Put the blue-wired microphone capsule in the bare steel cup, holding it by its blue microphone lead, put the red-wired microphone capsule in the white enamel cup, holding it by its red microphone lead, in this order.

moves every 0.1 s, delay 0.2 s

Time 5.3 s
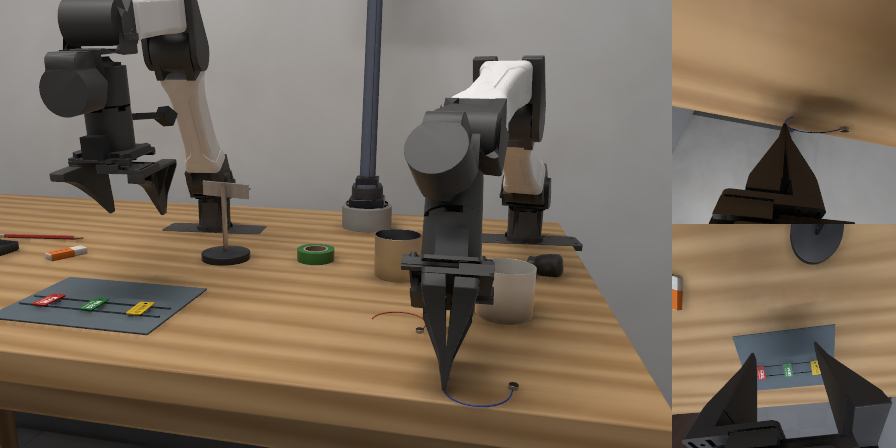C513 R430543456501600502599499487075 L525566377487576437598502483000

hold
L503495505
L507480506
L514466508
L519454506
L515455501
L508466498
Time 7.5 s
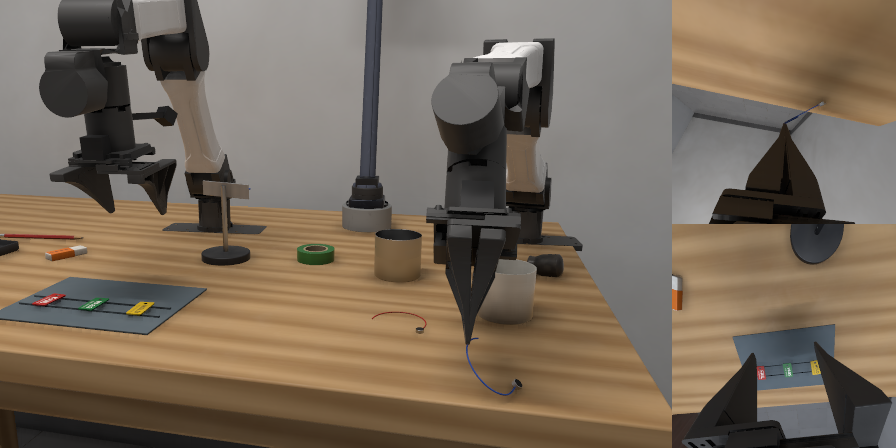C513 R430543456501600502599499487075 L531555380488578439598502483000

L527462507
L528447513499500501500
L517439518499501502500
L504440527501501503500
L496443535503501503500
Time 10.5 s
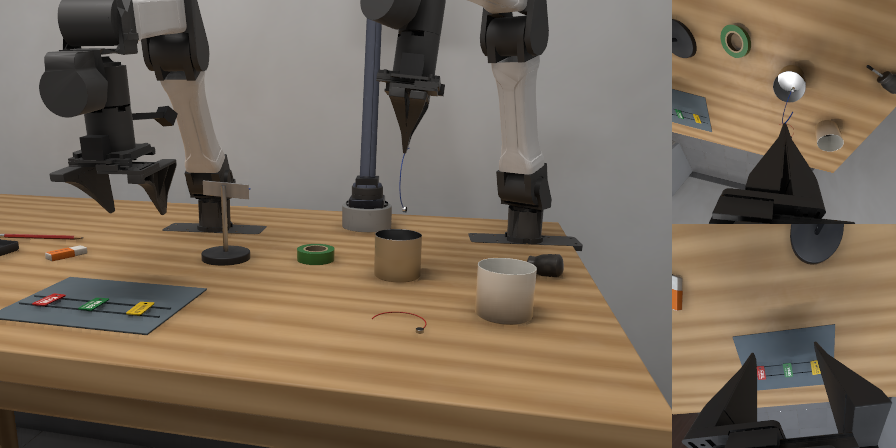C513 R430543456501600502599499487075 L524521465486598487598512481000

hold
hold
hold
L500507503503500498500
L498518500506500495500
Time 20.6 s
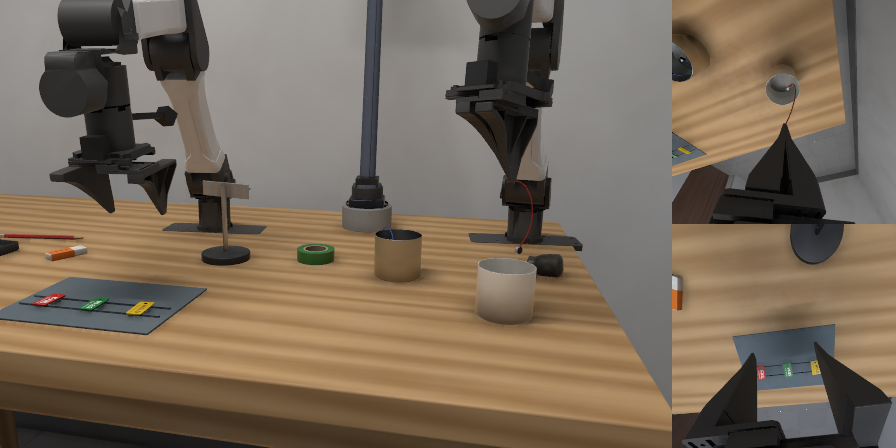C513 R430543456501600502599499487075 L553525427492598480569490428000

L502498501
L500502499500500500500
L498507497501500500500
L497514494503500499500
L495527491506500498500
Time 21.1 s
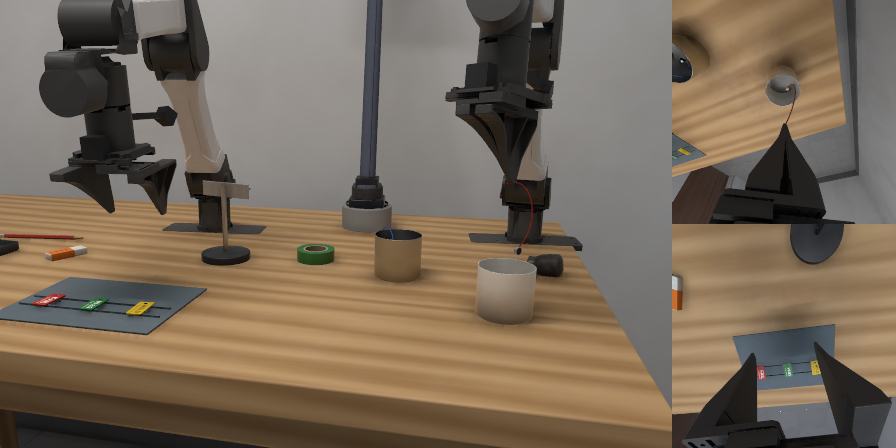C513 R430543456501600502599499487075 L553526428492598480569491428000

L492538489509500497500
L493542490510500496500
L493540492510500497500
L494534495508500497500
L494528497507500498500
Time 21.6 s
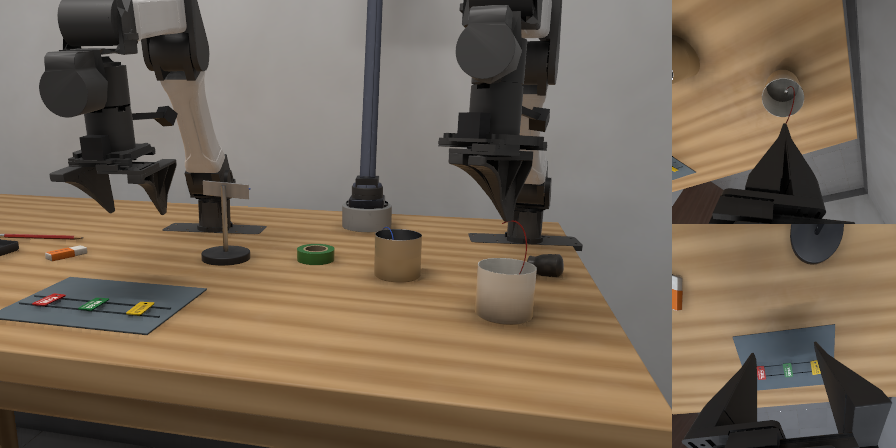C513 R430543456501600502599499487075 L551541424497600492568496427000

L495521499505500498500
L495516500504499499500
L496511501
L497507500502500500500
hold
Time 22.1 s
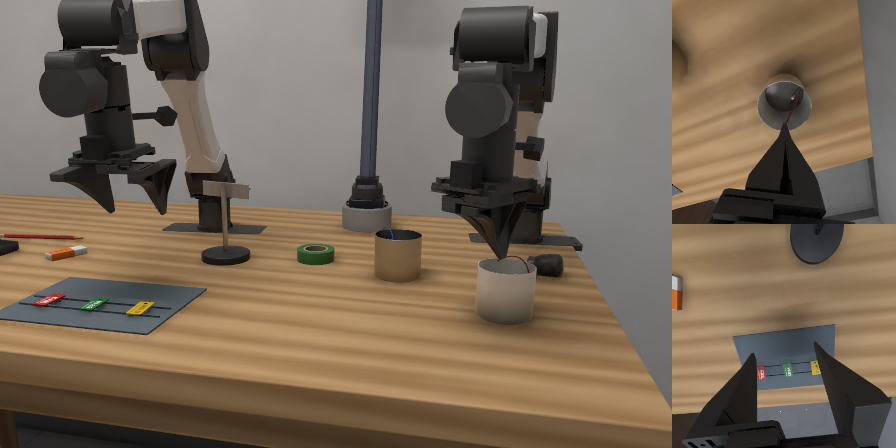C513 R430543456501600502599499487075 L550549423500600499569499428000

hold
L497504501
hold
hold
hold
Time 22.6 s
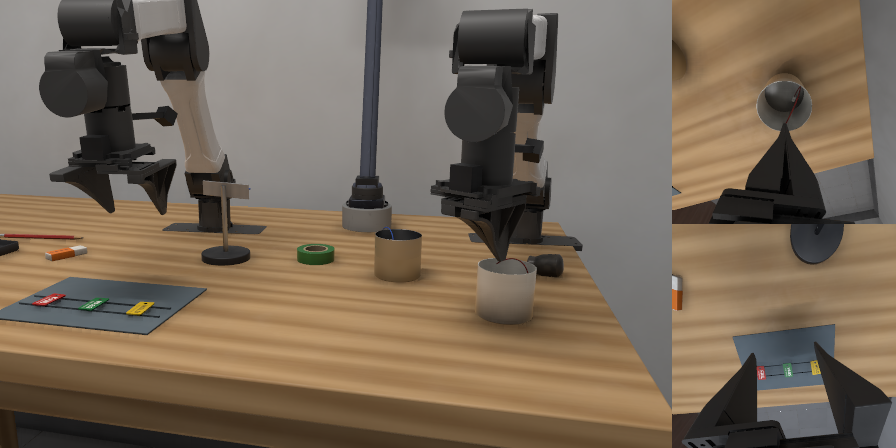C513 R430543456501600502599499487075 L549549423500600499569499427000

hold
hold
hold
L500500500500500500500
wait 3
L499500501500500500530
hold
hold
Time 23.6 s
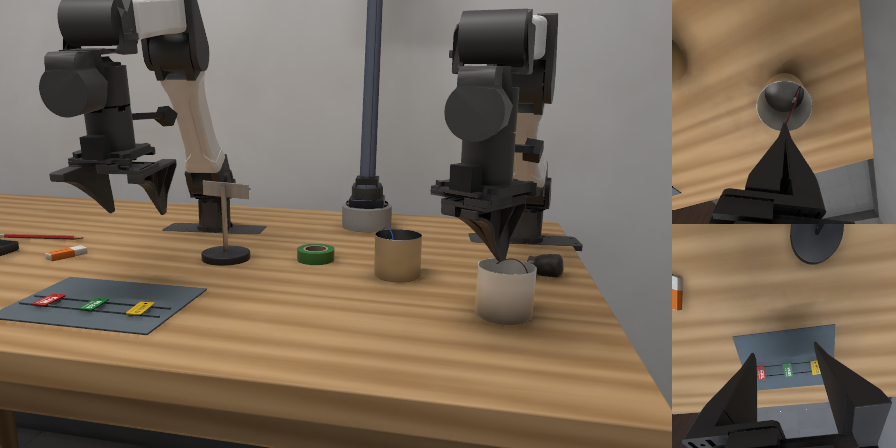C513 R430543456501600502599499487075 L550549423500600498569499427000

hold
hold
hold
hold
hold
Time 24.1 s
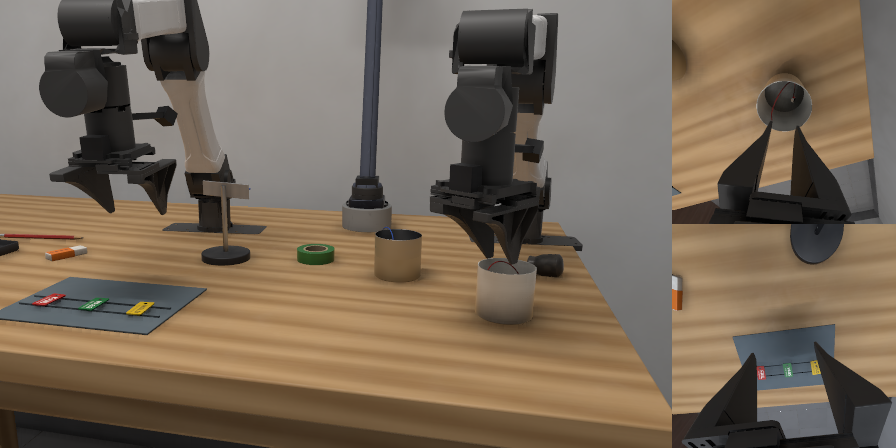C513 R430543456501600502599499487075 L550549423500600498569499427030

hold
hold
L498485501497500502500
L497469503493500503500
L501448509488500505500
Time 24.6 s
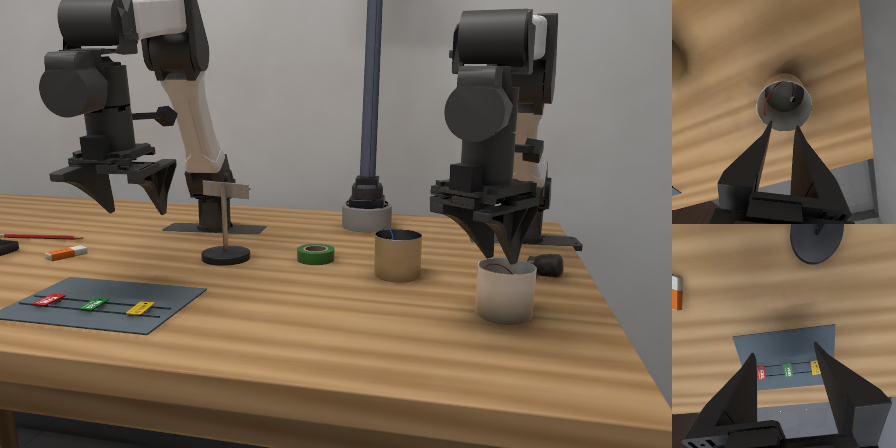C513 R430543456501600502599499487075 L550549423500600498569499427030

L504436516486500506500
L508440524488500505500
L508455525492500503540
L506475519496500502540
L503487511498500501534
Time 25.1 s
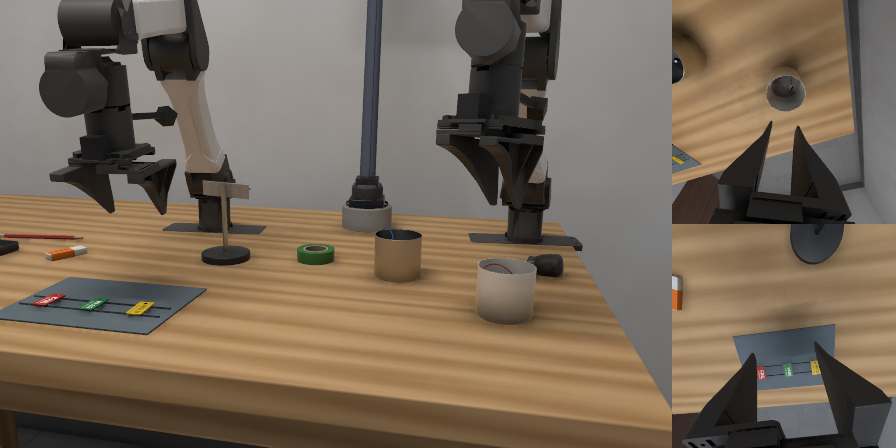C513 R430543456501600502599499487075 L551528428493598483569492428031

hold
L500495503
hold
hold
hold
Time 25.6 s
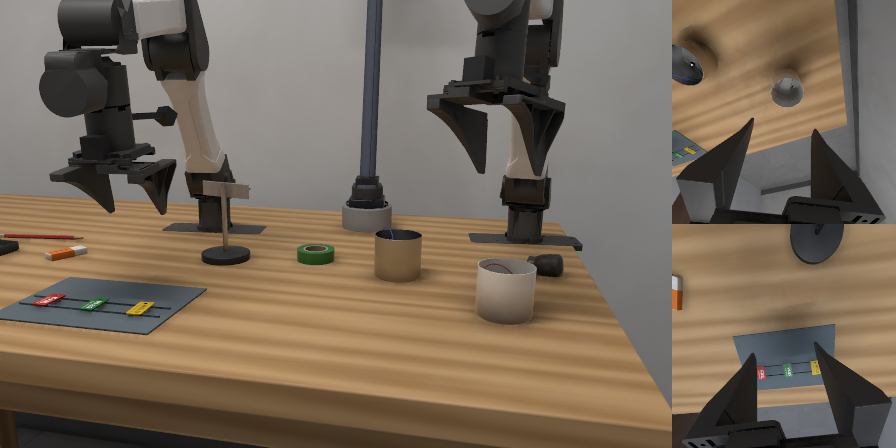C513 R430543456501600502599499487075 L552524431492598481569492428075

hold
hold
hold
hold
hold
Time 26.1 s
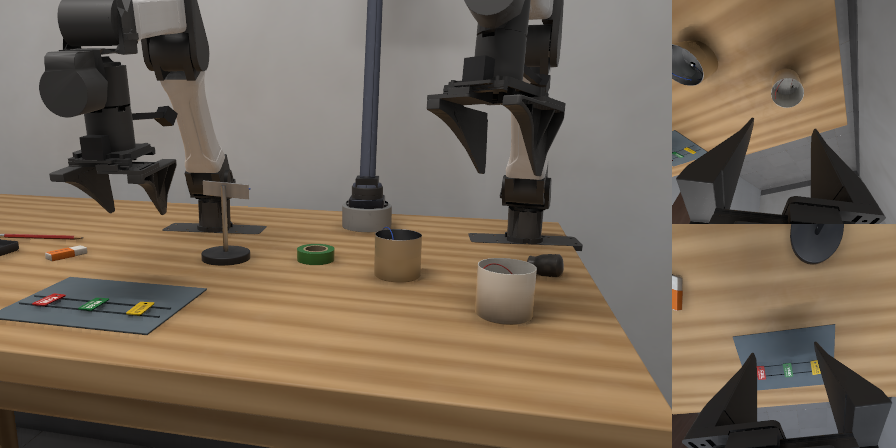C513 R430543456501600502599499487075 L552524431492598481569492428075

hold
hold
hold
hold
hold
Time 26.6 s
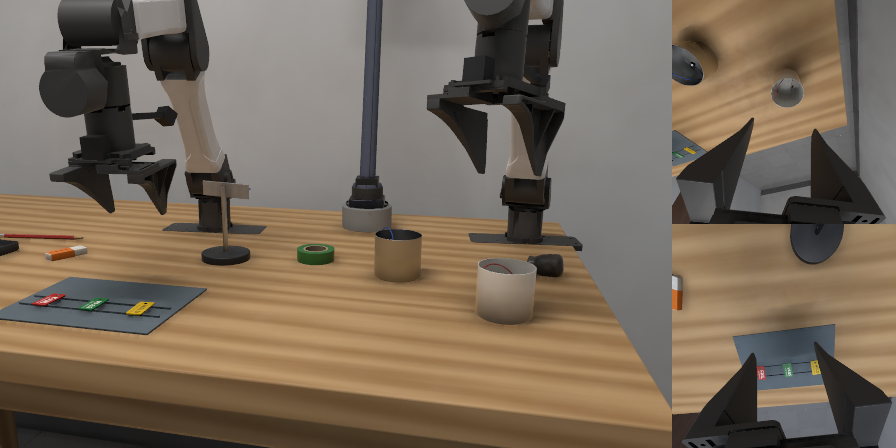C513 R430543456501600502599499487075 L552524431492598481569492428075

done
